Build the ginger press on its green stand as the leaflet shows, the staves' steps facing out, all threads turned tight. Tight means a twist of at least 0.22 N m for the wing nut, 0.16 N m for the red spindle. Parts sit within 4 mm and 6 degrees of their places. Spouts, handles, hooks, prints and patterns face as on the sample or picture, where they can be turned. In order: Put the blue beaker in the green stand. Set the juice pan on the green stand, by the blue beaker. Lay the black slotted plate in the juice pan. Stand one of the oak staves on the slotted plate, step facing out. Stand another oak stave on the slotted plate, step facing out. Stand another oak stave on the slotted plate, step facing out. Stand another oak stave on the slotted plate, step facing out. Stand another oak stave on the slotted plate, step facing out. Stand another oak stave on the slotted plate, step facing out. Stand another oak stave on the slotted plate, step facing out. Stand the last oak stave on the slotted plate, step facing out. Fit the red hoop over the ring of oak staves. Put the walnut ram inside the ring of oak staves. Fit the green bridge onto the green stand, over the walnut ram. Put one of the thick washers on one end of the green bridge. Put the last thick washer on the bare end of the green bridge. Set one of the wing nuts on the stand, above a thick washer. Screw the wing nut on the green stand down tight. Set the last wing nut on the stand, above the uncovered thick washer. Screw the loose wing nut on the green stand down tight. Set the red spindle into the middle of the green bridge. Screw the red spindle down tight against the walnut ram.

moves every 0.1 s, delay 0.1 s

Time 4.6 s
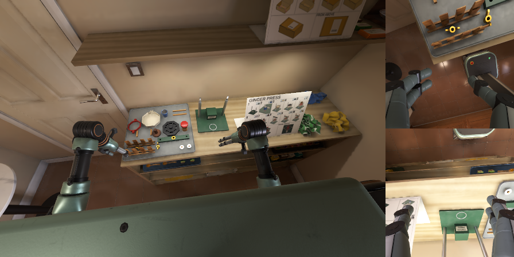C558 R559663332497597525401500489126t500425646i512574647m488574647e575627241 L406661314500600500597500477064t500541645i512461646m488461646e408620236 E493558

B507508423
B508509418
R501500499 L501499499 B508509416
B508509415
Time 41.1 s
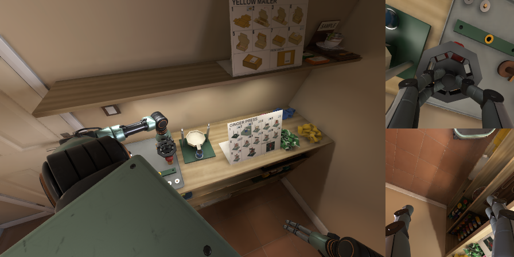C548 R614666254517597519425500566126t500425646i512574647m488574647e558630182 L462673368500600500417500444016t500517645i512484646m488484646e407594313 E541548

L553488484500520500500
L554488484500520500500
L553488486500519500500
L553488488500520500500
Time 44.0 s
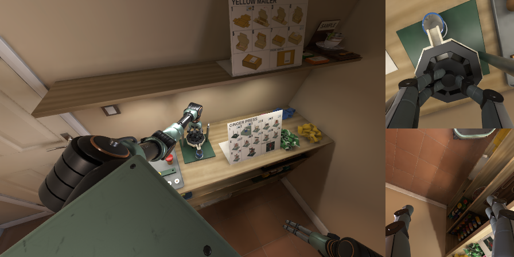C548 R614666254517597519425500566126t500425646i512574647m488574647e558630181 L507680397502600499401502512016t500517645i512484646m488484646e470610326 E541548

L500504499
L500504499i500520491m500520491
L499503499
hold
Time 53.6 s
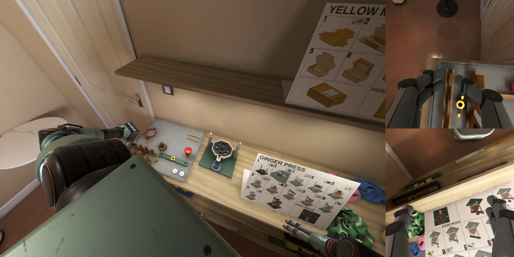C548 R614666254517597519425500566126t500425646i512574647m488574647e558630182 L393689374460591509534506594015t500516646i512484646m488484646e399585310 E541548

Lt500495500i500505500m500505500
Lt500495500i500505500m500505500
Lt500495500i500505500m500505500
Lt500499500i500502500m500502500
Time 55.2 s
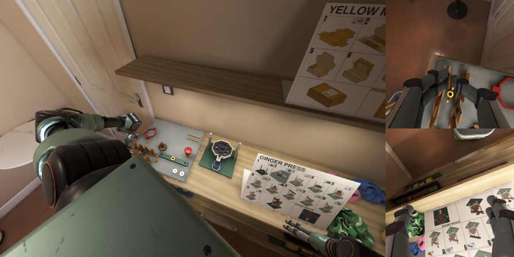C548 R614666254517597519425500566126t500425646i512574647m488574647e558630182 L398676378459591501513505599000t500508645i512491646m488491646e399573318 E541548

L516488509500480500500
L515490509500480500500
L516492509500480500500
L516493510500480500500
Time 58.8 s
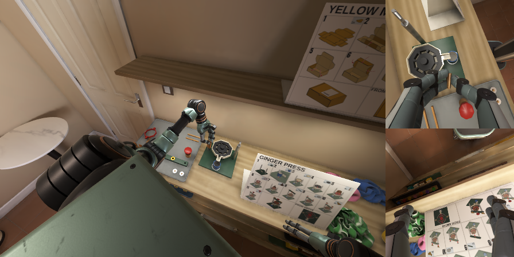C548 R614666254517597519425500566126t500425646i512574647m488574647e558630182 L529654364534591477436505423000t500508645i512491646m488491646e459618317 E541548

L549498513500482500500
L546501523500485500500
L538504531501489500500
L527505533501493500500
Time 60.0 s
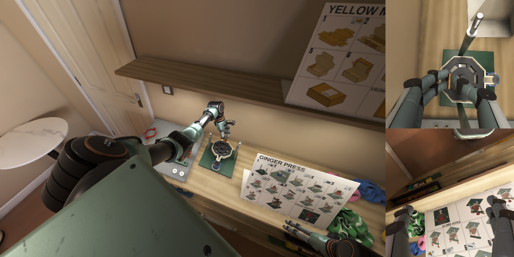C548 R614666254517597519425500566126t500425646i512574647m488574647e557630181 L556666382539591487460505409000t500508645i512491646m488491646e488607324 E541548

L499509499
hold
hold
hold
L499500499
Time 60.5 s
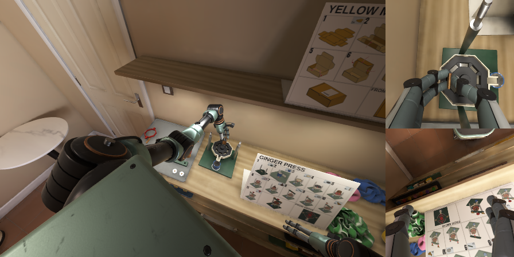C548 R614666254517597519425500566126t500425646i512574647m488574647e557630181 L556670382539591488460505409000t500508645i512491646m488491646e488607324 E541548

L498502499501499499500
L498504499
L498505499
L499504499501500500500
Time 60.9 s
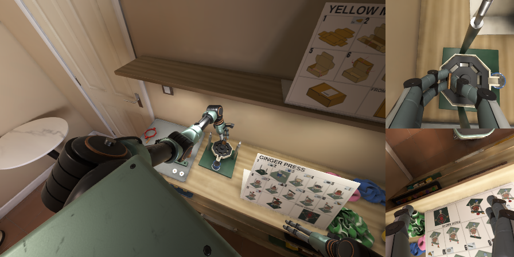C548 R614666254517597519425500566126t500425646i512574647m488574647e557630181 L556671382540591489460506408000t500508645i512491646m488491646e487607323 E541548

L500504499
L500505499
L500504499
L499504499
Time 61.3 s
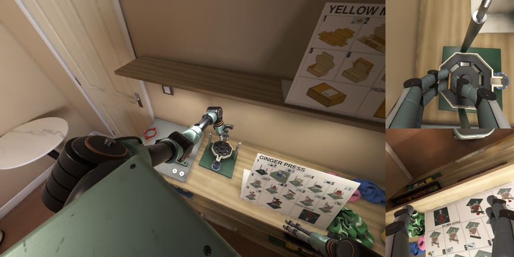C548 R614666254517597519425500566126t500425646i512574647m488574647e557630181 L556673382540591490460507408000t500508645i512491646m488491646e488607323 E541548

hold
hold
hold
Lt500490496i500508497m500508497
Lt500500499i500501500m500501500
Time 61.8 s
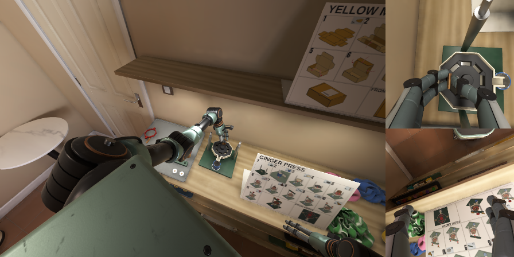C548 R614666254517597519425500566126t500425646i512574647m488574647e557630181 L556675382540591489460507408000t500508645i512491646m488491646e488607323 E541548

Lt500502500i500499500m500499500
Lt500502500i500497500m500497500
Lt500503500i500496500m500496500
Li500496500m500496500
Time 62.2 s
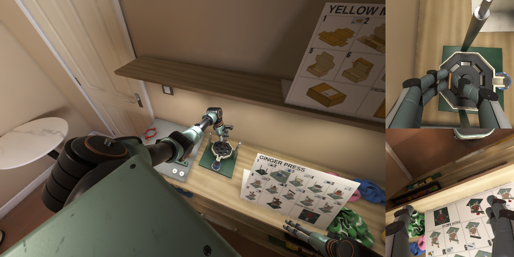C548 R614666254517597519425500566126t500425646i512574647m488574647e557630181 L556675382540591489460507408005t500511645i512489646m488489646e488607323 E541548

Lt500503500i500498500m500498500
Lt500503500i500499500m500499500
Lm500499500
Li500499500
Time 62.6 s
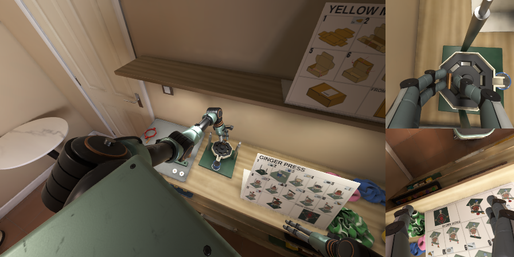C548 R614666254517597519425500566126t500425646i512574647m488574647e557630181 L556675382540591489460507408011t500515645i512486646m488486646e488607323 E541548

L499495498t500501500
L499487498
L499481499t500504500i500497500m500496500
L499479499i500497500
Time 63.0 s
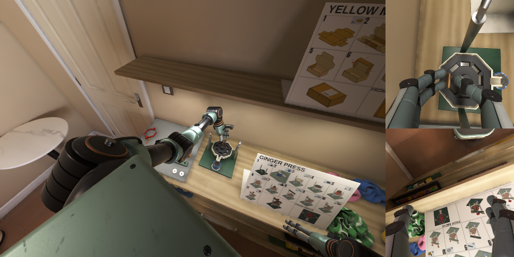C548 R614666254517597519425500566126t500425646i512574647m488574647e557630181 L556672382540591490460507408013t500516645i512485646m488485646e488608323 E541548

L496479495
L491478490t500501500
L482479482500500502500
L471479474501500503500
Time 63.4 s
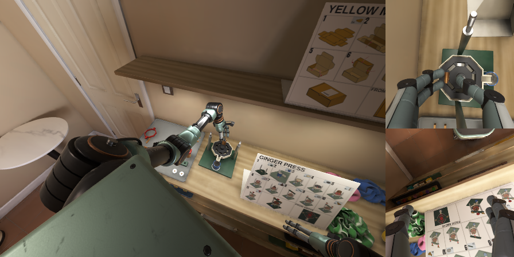C548 R614666254517597519425500566126t500425646i512574647m488574647e557630181 L553663379539591490460507408020t500519645i512482646m488482646e485610321 E541548

L463483468502500504500
L458488467502500505500
L453494469502499507500
L451500475502499508500
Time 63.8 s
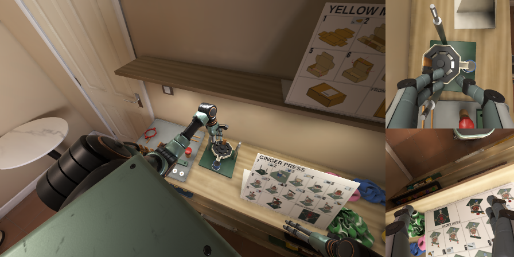C548 R614666254517597519425500566126t500425646i512574647m488574647e558630181 L538657367533594493460507408020t500519645i512482646m488482646e471620313 E541548

L448504481503500510500
L447507487504500511500
L447509492505499512500
L447511496505499513500
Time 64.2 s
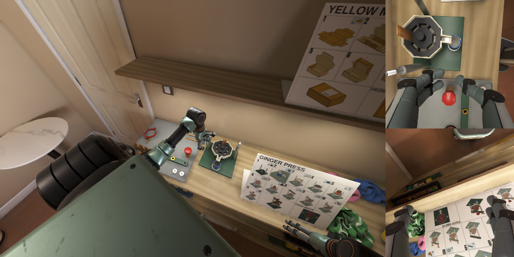C548 R614666254517597519425500566126t500425646i512574647m488574647e558630182 L516660360520598499461507408020t500519645i512482646m488482646e453624307 E541548

L447512499505499514500
L447513501505499514500
L447513502505499513500
L447513503505499513500
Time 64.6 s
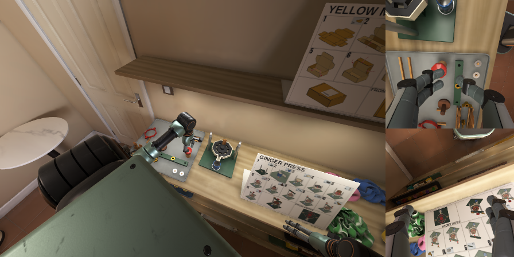C548 R614666254517597519425500566126t500425646i512574647m488574647e558630182 L494665361500600506461506408020t500519645i512482646m488482646e438621304 E541548

L446513503505499513500
L447512503505500513500
L445510503505500512500
L445508502505499511500
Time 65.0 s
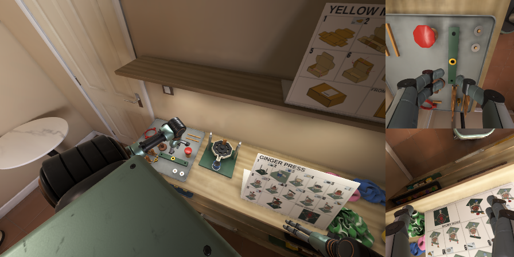C548 R614666254517597519425500566126t500425646i512574647m488574647e558630182 L472671362482598513460505408020t500519645i512482646m488482646e423615303 E541548

L445507502505499511500
L446506502504499510500
L446504501504499509500
L445503501504500509500
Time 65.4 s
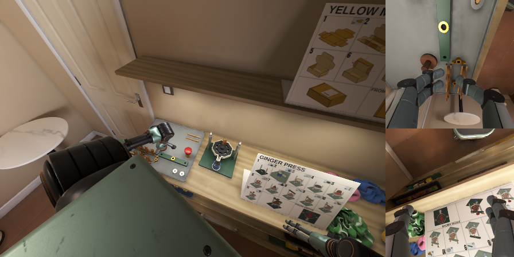C548 R614666254517597519425500566126t500425646i512574647m488574647e558630182 L449674364468593519461505408020t500519645i512482646m488482646e408603304 E541548

L444504500503500509500
L446507500503499508500
L450512500503499507500
L460517500502500505500
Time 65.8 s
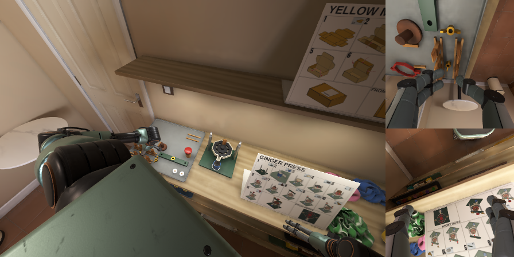C548 R614666254517597519425500566126t500425646i512574647m488574647e558630182 L426676365457587523461505408020t500519645i512482646m488482646e398585309 E541548

L472519500502500504500
L486518499
L496513498
hold
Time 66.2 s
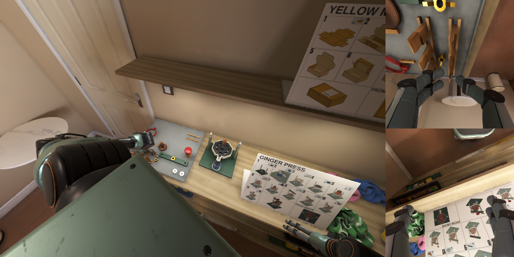C548 R614666254517597519425500566126t500425646i512574647m488574647e558630182 L416684365453585525461505408020t500519645i512482646m488482646e397588305 E541548

L501500499
hold
hold
L500504499
L500508499
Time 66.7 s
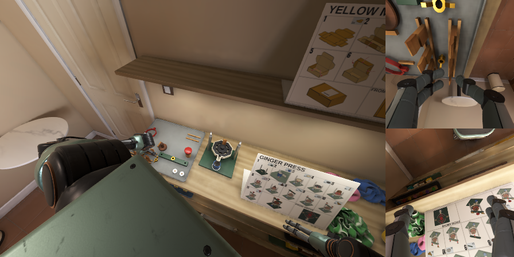C548 R614666254517597519425500566126t500425646i512574647m488574647e558630182 L416685365453585525461505408020t500519645i512482646m488482646e398590303 E541548

L500512498
L500512499t500496500i500504500m500504500
L500512498t500495500
L501508499i500504500m500505500
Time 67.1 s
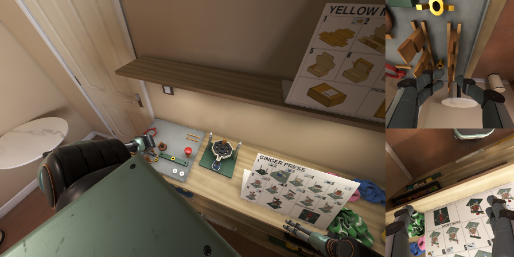C548 R614666254517597519425500566126t500425646i512574647m488574647e558630182 L416690365453585524461505408019t500519645i512483646m488482646e401597300 E541548

L500505498t500495500i500505500m500505500
L501501499500500500500t500495500i500505500m500505500
L500499499t500495500m500505500
Lt500495500i500505500m500505500
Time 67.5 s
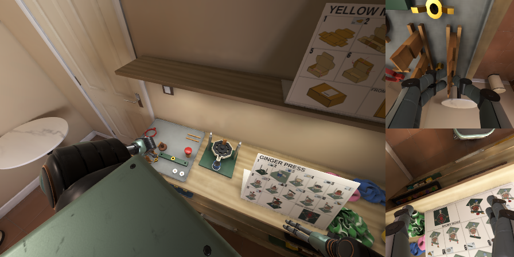C548 R614666254517597519425500566126t500425646i512574647m488574647e558630182 L416693365453585525461505408007t500512645i512488647m488488647e402600298 E541548

Lt500501500i500505500m500505500
Lt500496498i500503499m500503499
Lt500488494i500508496m500508496
Lt500479489i500512493m500513493
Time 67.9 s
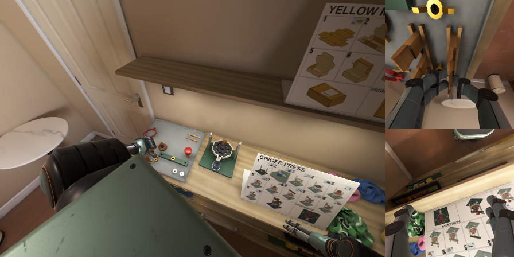C548 R614666254517597519425500566126t500425646i512574647m488574647e558630182 L416693365453585524461505408003t500512646i512491647m488491647e402600298 E541548

L500498499t500479489i500514493m500514493
L500491499i500515493m500515493
L500482499
L502470501500501500500
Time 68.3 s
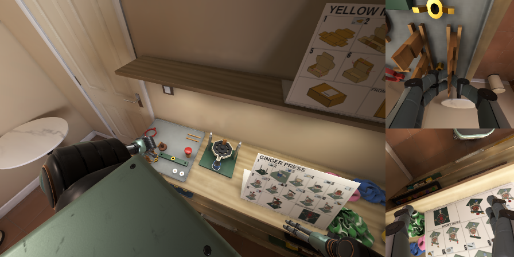C548 R614666254517597519425500566126t500425646i512574647m488574647e558630182 L416691365453585524461505408000t500509645i512491646m488492646e402598299 E541548

L505461504500502500500
L514457511500506500500
L524458519500511500500
L533466527500515500500
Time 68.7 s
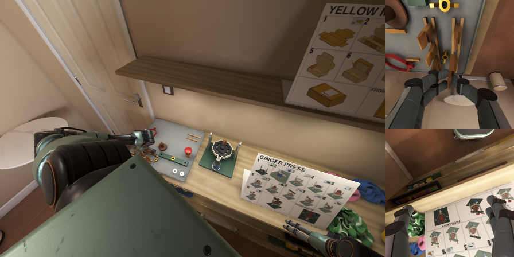C548 R614666254517597519425500566126t500425646i512574647m488574647e558630182 L418678368454585527457505410000t500509645i512492646m488492646e397581310 E541548

L539476531499517500500
L543485527499518500500
L546488520500519500500
L551490511501520500500
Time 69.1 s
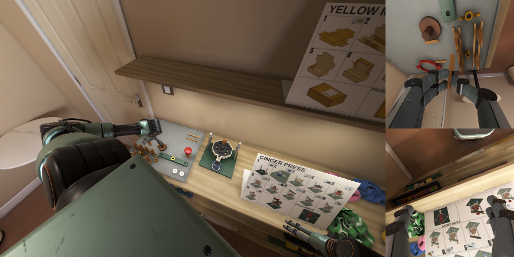C548 R614666254517597519425500566126t500425646i512574647m488574647e558630182 L433667380461585535438504422000t500509645i512492646m488492646e400584313 E541548

L553491503501520500500
L556491496501520501500
L555491491501519501500
L555492487500519500500
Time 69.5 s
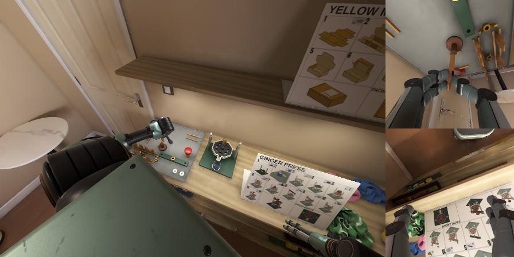C548 R614666254517597519425500566126t500425646i512574647m488574647e558630182 L456664383472585545418504442000t500509645i512492646m488492646e410603307 E541548

L554493484500519500500
L553493482500518500500
L553493480500518500500
L554492481500518500500
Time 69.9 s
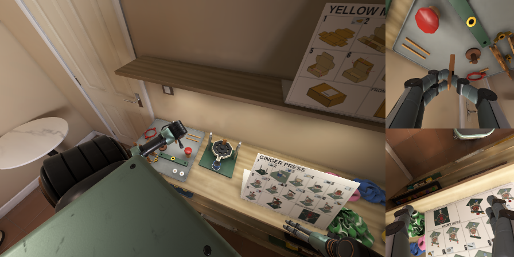C548 R614666254517597519425500566126t500425646i512574647m488574647e558630182 L478661377485585550406504466000t500509645i512492646m488492646e425618298 E541548

L554492482501518500500
L553492486501518500500
L555492488500519500500
L554491492500519500500
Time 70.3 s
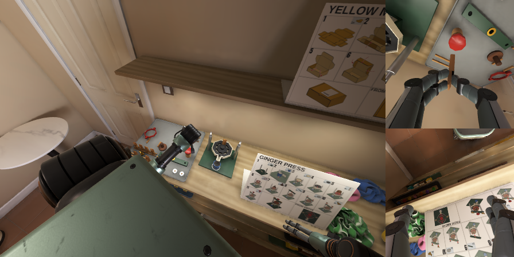C548 R614666254517597519425500566126t500425646i512574647m488574647e558630182 L501658371498585553400504491000t500509645i512492646m488492646e446629287 E541548

L554489496500519500500
L553488504500520500500
L552488511500520500500
L547492515500519500500
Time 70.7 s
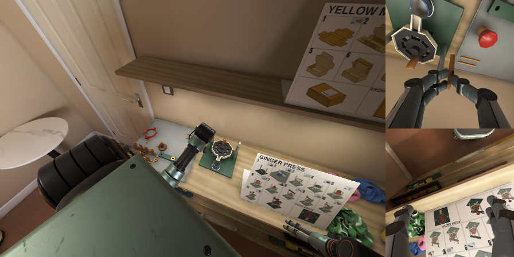C548 R614666254517597519425500566126t500425646i512574647m488574647e558630182 L524654370512585551402503518000t500509645i512492646m488492646e467631284 E541548

L541498516500516500500
L528508513500511499500
L516516508501507499500
L505520503
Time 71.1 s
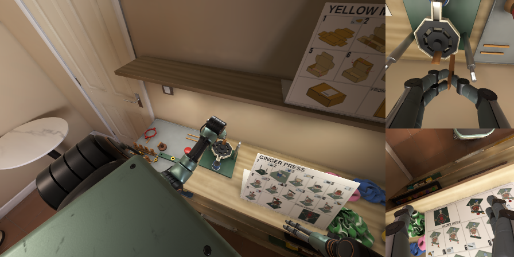C548 R614666254517597519425500566126t500425646i512574647m488574647e557630182 L542654375523585547408503540000t500509645i512492646m488492646e478628291 E541548

L501522500
L499523499
L499523499
L499520499
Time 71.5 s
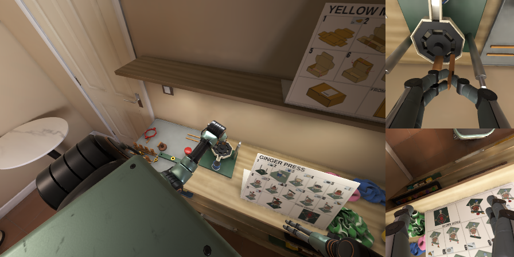C548 R614666254517597519425500566126t500425646i512574647m488574647e558630182 L544663377525585547409503542000t500509645i512492646m488492646e477628291 E541548

L499515500
L499509499
hold
hold
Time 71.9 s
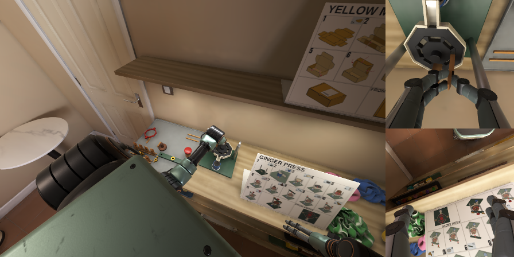C548 R614666254517597519425500566126t500425646i512574647m488574647e557630182 L544670377525585547409503542000t500509645i512492646m488492646e476628290 E541548

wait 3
L499499500
L498499500
L498499500
hold
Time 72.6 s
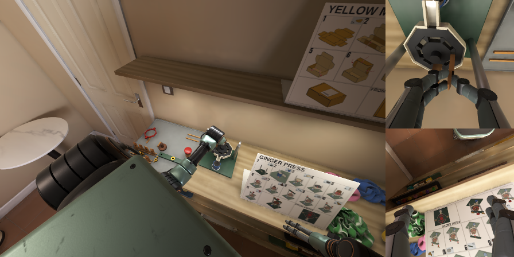C548 R614666254517597519425500566126t500425646i512574647m488574647e557630182 L543670377525585547409503542000t500509645i512492646m488492646e476628290 E541548

hold
L499500500499501499500
L499502500498502498500
L498504500499502498500
L498505500
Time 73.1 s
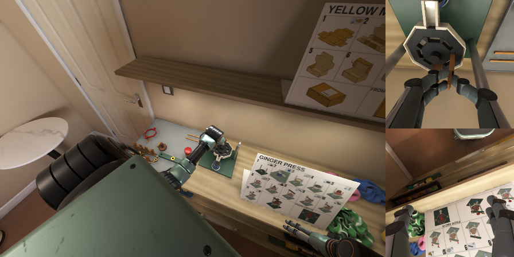C548 R614666254517597519425500566126t500425646i512574647m488574647e557630182 L543671377526585546410505543000t500509645i512492646m488492646e475628291 E541548

L498505499500501499500
L499505499
L499505499
L500505499
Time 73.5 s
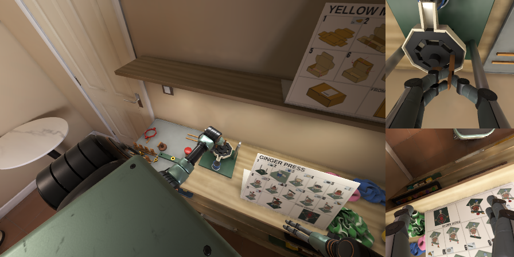C548 R614666254517597519425500566126t500425646i512574647m488574647e558630182 L543673377528585545411506545000t500509645i512491646m488492646e474628291 E541548

L500505499
L499503499
hold
hold
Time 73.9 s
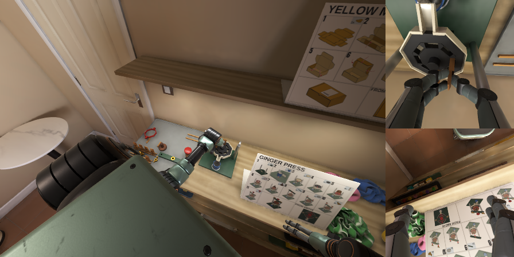C548 R614666254517597519425500566126t500425646i512574647m488574647e558630182 L543675377528585545411506545000t500509645i512492646m488492646e474628291 E541548

hold
Lt500488494i500510495m500510495
Lt500497499i500503499m500503499
Lt500501500i500499500m500499500
Lt500502500i500498500m500498500
Lt500503500i500497500m500496500
Lt500503500i500496500
L500499500t500503500i500497500m500497500
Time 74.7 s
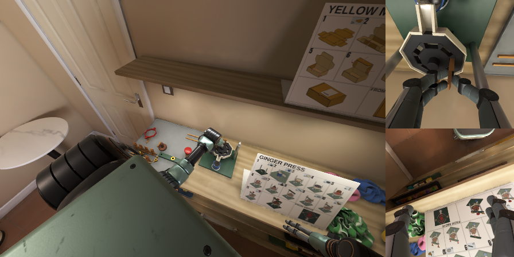C548 R614666254517597519425500566126t500425646i512574647m488574647e558630182 L543675377528585545411506545006t500512645i512489646m488489646e474628291 E541548

Lm500498500
Lt500502500i500498500m500498500
hold
L499497499
L499490499
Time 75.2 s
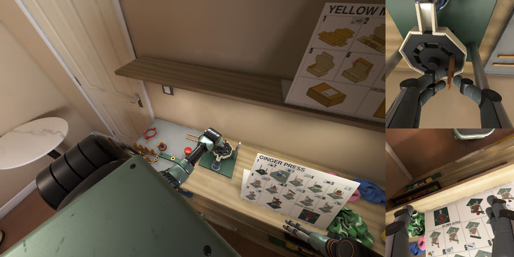C548 R614666254517597519425500566126t500425646i512574647m488574647e558630182 L543675377528585545411506545012t500515645i512486646m488486646e474628291 E541548

L499483499t500501500
L499479499
L497478497499499500500
L492475492499497501500
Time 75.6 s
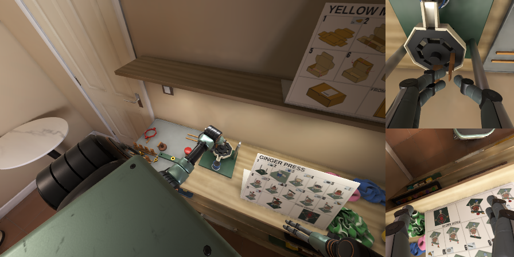C548 R614666254517597519425500566126t500425646i512574647m488574647e558630182 L543670377528585545411506545014t500516645i512485646m488485646e474628291 E541548

L484475487498495501500
L471477481497490501500
L460480478496485502500t500503500i500497500m500497500
L453488480494482502500
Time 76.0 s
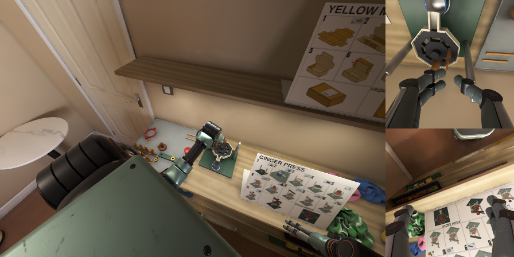C548 R614666254517597519425500566126t500425646i512574647m488574647e557630182 L536660372524586545408506538014t500516645i512485646m488485646e471629288 E541548

L450496486494481502500m500497500
L447504495493481501500
L446509502493481501500
L445511507493481501500
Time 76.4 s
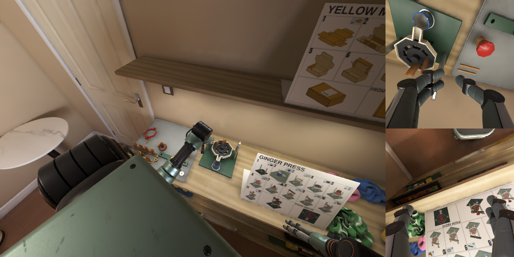C548 R614666254517597519425500566126t500425646i512574647m488574647e558630182 L517658366511590542401506512020t500519645i512482646m488482646e457630288 E541548

L445513509493481500500
L445514512493481499500
L445515514494481499500
L446516515494481499500
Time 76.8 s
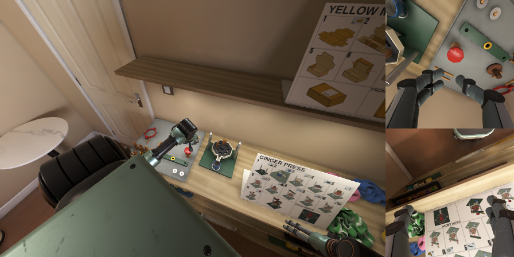C548 R614666254517597519425500566126t500425646i512574647m488574647e558630182 L494664370500594534401506485020t500519645i512482646m488482647e435623298 E541548

L446517516494481498500
L447516516494482497500
L446515516494482497500
L446514515495482497500
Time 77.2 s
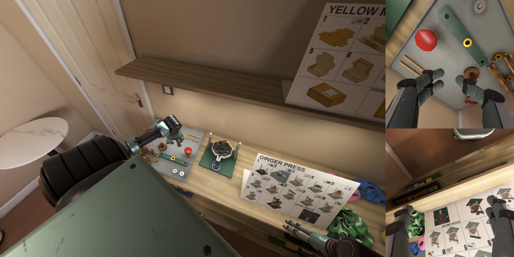C548 R614666254517597519425500566126t500425646i512574647m488574647e558630182 L472671376495597525409506458020t500519645i512482646m488482647e417608308 E541548

L446513514495483497500
L445511513495483497500
L445509512496483496500
L443507511496482496500
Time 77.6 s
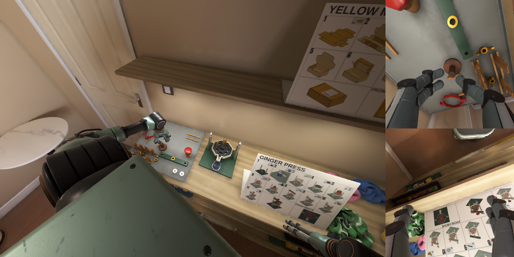C548 R614666254517597519425500566126t500425646i512574647m488574647e558630182 L450677383494598516423506437020t500519645i512482646m488482647e407593314 E541548

L442504510496483496500
L443500507496484496500
L441497504497484496500
L442495502498485496500
